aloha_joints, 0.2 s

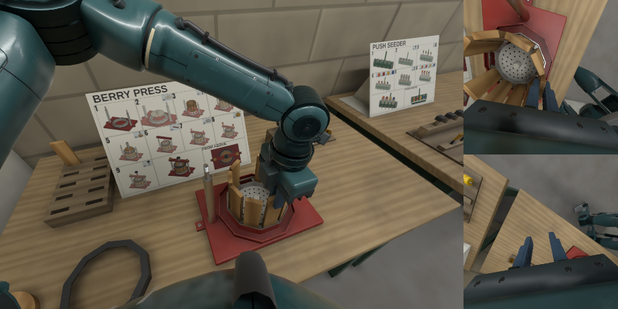R joints 125 67 -110 74 -80 106 -65, 455 -494 284, 0 1 -100, -95 31 0, 33. L joints 118 -1 -114 99 117 -65 23, 354 -69 141, 0 1 -100, -91 -42 0, 9. Torso joints 359. Base. Head 5 43. Camera 112 6 492, 73 6 -68, 8 -100 0
[2.056, -0.025, -1.985, 1.725, 2.038, -1.132, 0.403, 0.08, 2.183, 1.168, -1.919, 1.298, -1.400, 1.846, -1.142, 0.30, 0.359, 0.000, 0.000, 0.000, 0.080, 0.751]

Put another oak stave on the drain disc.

[2.049, -0.015, -1.992, 1.741, 2.023, -1.111, 0.410, 0.00, 2.183, 1.168, -1.919, 1.298, -1.400, 1.846, -1.142, 0.30, 0.359, 0.000, 0.000, 0.000, 0.080, 0.750]
